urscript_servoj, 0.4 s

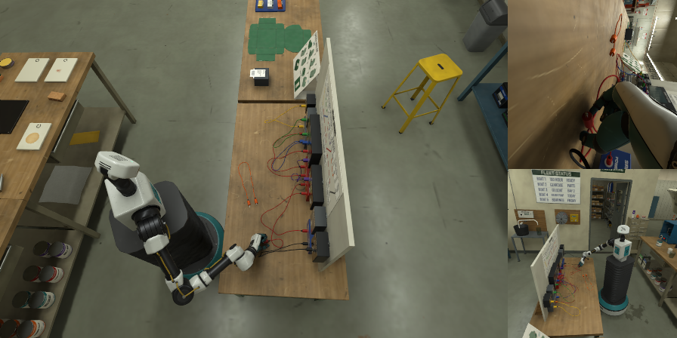R joints -9 51 107 76 -35 -95, 483 -384 13, 74 -19 -65, 24 97 0, 19, tips 15 23 125, 15 71 125, 6 43 74, -10 40 66, -21 39 59. Torso joints 324. Base. Camera 326 -703 1562, 17 44 -88, 89 -45 -5
servoj([-0.1537, 0.8984, 1.8658, 1.3334, -0.6025, -1.6522])
rq_move(205)
set_thumb([0.015, 0.023, 0.125])
set_index([0.015, 0.071, 0.125])
set_middle([0.006, 0.043, 0.074])
set_ring([-0.010, 0.040, 0.066])
set_little([-0.021, 0.039, 0.059])
set_torso([0.324])
set_base([0.000, 0.000, 0.0000])

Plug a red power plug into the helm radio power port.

servoj([-0.1536, 0.8954, 1.8627, 1.3345, -0.6033, -1.6566])
rq_move(223)
set_thumb([0.015, 0.028, 0.124])
set_index([0.015, 0.067, 0.125])
set_base([0.000, 0.000, -0.0002])
